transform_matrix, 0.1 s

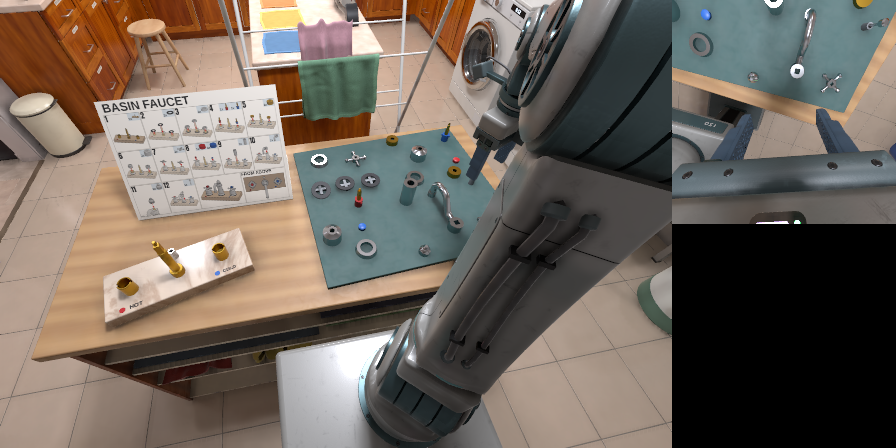R 382 -234 268, 0 0 -100, 41 -91 0, 72. Base. Camera -4 136 682, 58 -11 -80, -19 -98 0
matrix: 0.913 0.409 -0.002 0.382 0.409 -0.913 0.000 -0.234 -0.002 -0.001 -1.000 0.268; gripper: 0.072
base: 0.000 0.000 0.000

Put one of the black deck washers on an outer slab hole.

matrix: 0.865 0.502 0.006 0.420 0.502 -0.865 -0.001 -0.195 0.005 0.004 -1.000 0.250
base: 0.000 0.000 -0.001
